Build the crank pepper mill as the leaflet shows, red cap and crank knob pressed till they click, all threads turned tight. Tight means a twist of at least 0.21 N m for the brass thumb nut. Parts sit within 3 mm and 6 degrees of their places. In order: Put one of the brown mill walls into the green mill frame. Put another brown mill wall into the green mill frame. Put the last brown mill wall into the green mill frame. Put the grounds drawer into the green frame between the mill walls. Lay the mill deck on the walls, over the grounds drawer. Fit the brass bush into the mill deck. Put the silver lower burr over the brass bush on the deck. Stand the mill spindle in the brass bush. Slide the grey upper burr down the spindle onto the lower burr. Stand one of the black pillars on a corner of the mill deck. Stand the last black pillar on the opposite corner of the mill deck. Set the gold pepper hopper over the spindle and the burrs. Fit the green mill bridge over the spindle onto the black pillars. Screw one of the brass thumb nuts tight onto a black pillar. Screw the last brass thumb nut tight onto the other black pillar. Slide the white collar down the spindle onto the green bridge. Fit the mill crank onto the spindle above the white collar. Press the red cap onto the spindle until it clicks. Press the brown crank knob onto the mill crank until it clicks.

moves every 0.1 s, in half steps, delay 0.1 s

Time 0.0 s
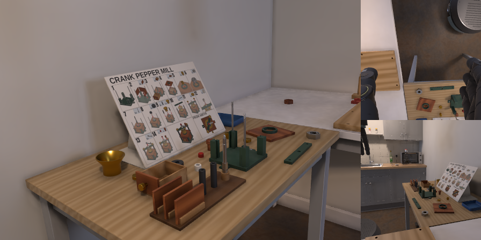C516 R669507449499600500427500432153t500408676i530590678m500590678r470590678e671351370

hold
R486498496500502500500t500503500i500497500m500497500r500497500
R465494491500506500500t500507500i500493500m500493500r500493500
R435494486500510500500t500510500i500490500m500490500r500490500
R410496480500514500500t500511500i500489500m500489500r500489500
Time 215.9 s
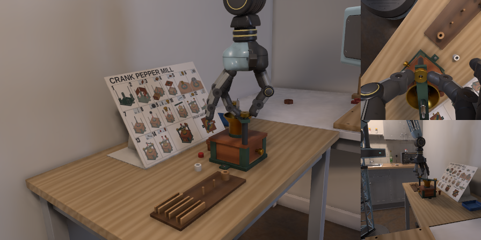C516 R538559453499600500403499526021t500476675i530594676m500521678r470594676e574384418

R501500498500614500500
R501500498500616500500
R501500498500616500500
R503500499500614500500
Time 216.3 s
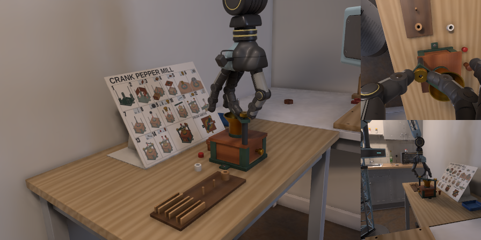C516 R538559453499600500446499584021t500477675i530594676m500521678r470594676e568384413

R501500498500614500500e450506464
R501500498500616500500
R501500498500616500500
R503500499500614500500
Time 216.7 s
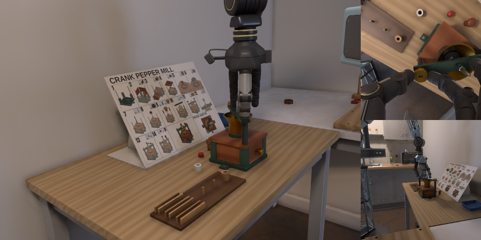C516 R538559453499600500528500596021t500477675i530594676m500521678r470594676e558385406

R501500498500614500500
R501500498500614500500
R501500498500614500500
R503500499498612499500
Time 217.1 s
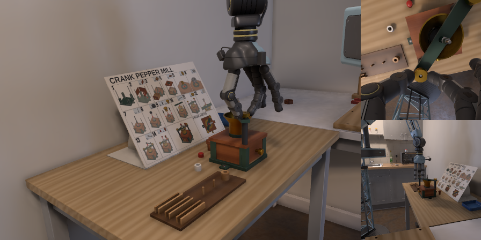C516 R538559453499600500590501543021t500477675i530594676m500521678r470594676e549387399

R501500498498608499500
R501500498501604498500
R501500498501602498500
R501500498501598498500
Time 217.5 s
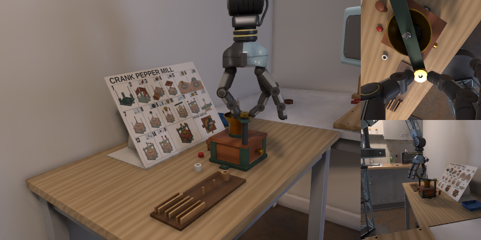C516 R538559453500600500594500466021t500476675i530594676m500520678r470594676e539391392

R501500498500596500500
R501500498500572500500e466522472
R501500498500534500500
hold
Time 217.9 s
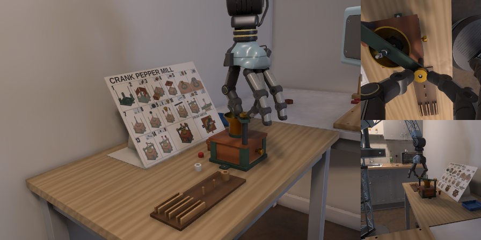C516 R538559453500600500559501419021t500476675i530594676m500520678r470594676e530395385

hold
R503500499500494500500t500506498m500491497
R503500499500490500500t500502499m500497499
R502498501500478500500t500499500m500501500
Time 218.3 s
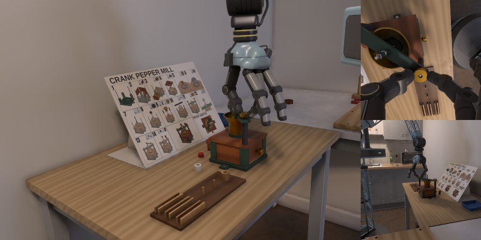C516 R538559453500600501560501420022t500476675i530594676m500520678r470594676e530396385

R500498500500464500500
R500498500500438500500t500499500m500501500
R501500498500414500500m500501500
R502500501500402500500t500497500i500504498m500504500r500504498
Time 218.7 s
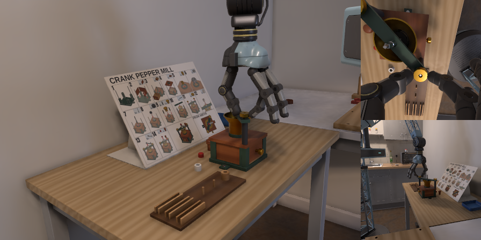C516 R538558453500600501583501445025t500474676i530594676m500522678r470594676e533393387

R502500501500398500500t500497500m500504500
R500500500500396500500t500497500
R500498500500392500500t500499500i500511495r500511495
R500498500500388500500i500514492r500514492
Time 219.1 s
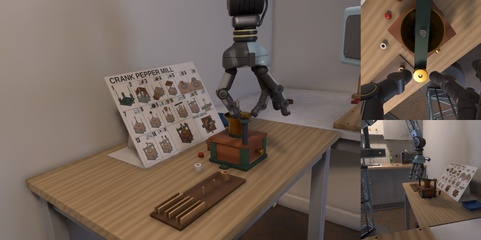C516 R538559453500600501596500527032t500471676i530599674m500526678r470599674e545388396

R500500500500384500500i500520488r500520488
R500500500500382500500i500517488r500517488
R502500501498382499500i500513490r500513490
R502498501498382499500i500507494r500507494
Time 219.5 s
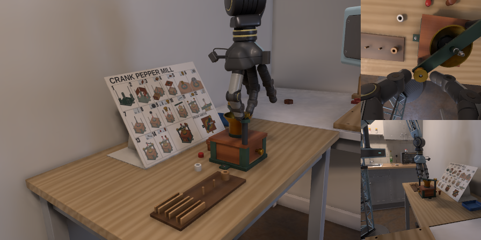C516 R538559453500600501542499591032t500471676i530620661m500526678r470620661e555385404

R500498500499382502500i500504497r500504497
R500500500499382502500
R500500500500384500500i500501499r500501499
R500500500500384500500
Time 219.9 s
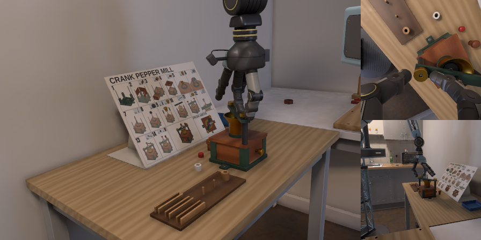C516 R538559453500600501468499595032t500471676i530625657m500526678r470625657e562384409

R499500497498382499500e540500529
R501500498498382499500
R500500500499382502500
R500500500499384502500
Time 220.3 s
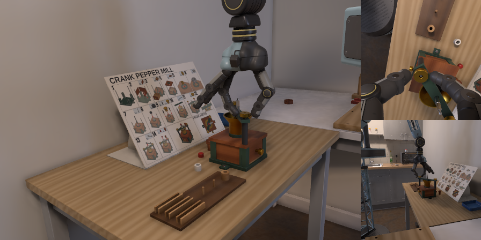C516 R538558452500600500403500526032t500471676i530624657m500526678r470624657e573384417

R503500499500384500500
R500500500500382500500
R500500500500382500500
R502500501500384500500e545512533
